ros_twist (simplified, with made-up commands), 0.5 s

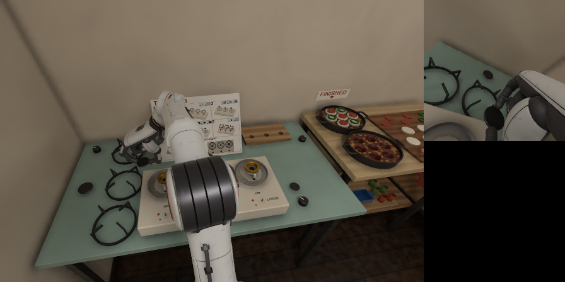R 609 185 145, -3 2 -100, 29 96 1, 25, tips 23 35 154, 24 98 156, 9 64 89, -15 61 79, -31 60 72. Base. Camera 11 35 762, 73 -15 -67, -20 -98 0

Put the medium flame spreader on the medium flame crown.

twist: {linear: {x: -0.088, y: -0.128, z: 0.000}, angular: {x: 0.00, y: 0.01, z: 0.21}}
gripper: {position: 0.010}
thumb: {thumb_x: 0.000, thumb_y: 0.000, thumb_z: 0.000}
index: {index_x: 0.000, index_y: 0.000, index_z: 0.000}
middle: {middle_x: 0.000, middle_y: 0.000, middle_z: 0.000}
ring: {ring_x: 0.000, ring_y: 0.000, ring_z: 0.000}
little: {little_x: 0.000, little_y: 0.000, little_z: 0.000}
cmd_vel: {linear: {x: 0.000, y: 0.000}, angular: {z: 0.000}}
